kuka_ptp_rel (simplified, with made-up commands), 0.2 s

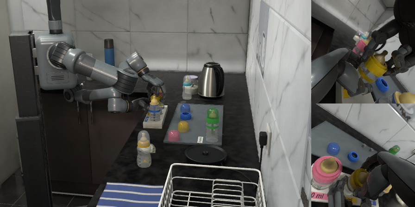R joints 60 41 -73 118 34 -108 119, 528 -55 118, 3 0 -100, 80 -60 2, 49, tips 17 9 124, 26 75 125, 6 74 125, -14 43 56. L joints 4 2 -50 105 112 74 -29, 525 -48 65, 90 -34 -26, -36 -93 0, 48, tips 17 -12 123, 26 -76 124, 6 -77 124, -14 -43 57. Torso joints 720. Base. Camera 138 -1927 727, 19 93 -32, 98 -20 -1

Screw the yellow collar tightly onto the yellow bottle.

R: PTP_REL {A1 0.00, A2 -0.02, A3 0.00, A4 -0.08, A5 0.00, A6 0.05, A7 -0.04}
R: GRIP(34.0)
L: PTP_REL {A1 0.03, A2 -0.02, A3 0.03, A4 -0.06, A5 0.03, A6 -0.02, A7 0.01}
L: GRIP(33.4)
